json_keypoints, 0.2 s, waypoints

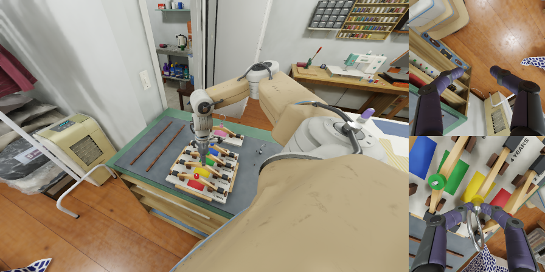R 341 -353 116, 0 0 -100, -77 64 0, 6, tips 0 -11 145, 0 11 145. L 375 249 228, -1 0 -100, 39 92 0, 41, tips 0 29 146, 0 -29 146. Base. Head -48 43. Camera 72 -62 648, 49 -55 -68, -75 -67 0
{"right": {"points": [341.4, -353.4, 235.7, 350.9, -361.5, 115.6, 331.3, -345.0, 115.7], "thumb": [0.0, -11.3, 144.9], "index": [0.0, 11.0, 145.5]}, "left": {"points": [375.2, 248.9, 347.6, 386.7, 277.4, 227.6, 362.5, 221.2, 227.5], "thumb": [0.0, 29.0, 145.8], "index": [0.0, -28.8, 146.3]}, "base": [0.0, 0.0, 0.000], "head": [-0.842, 0.749]}

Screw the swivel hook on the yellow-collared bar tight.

{"right": {"points": [340.3, -353.8, 235.3, 347.7, -360.5, 115.3, 332.5, -347.5, 115.3], "thumb": [0.0, 19.4, 125.5], "index": [0.0, -31.8, 113.9]}, "left": {"points": [375.1, 248.5, 347.7, 386.7, 277.2, 227.7, 362.5, 220.9, 227.6], "index": [0.0, -29.4, 146.2]}}
